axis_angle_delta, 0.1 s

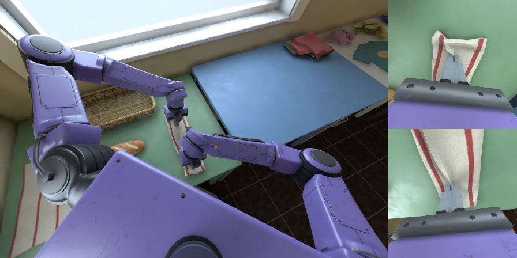R 250 111 809, -7 6 -100, 72 -68 -9, 3. L 398 265 809, -7 6 -100, 73 -68 -9, 2. Base. Head 26 62. Camera 109 28 1424, 42 20 -88, 43 -90 0

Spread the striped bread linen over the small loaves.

right position: 0.4 -0.4 1.3; gripper: 0.5
left position: 0.4 -0.4 1.4; gripper: 0.5
base: 0.0 0.0 0.0
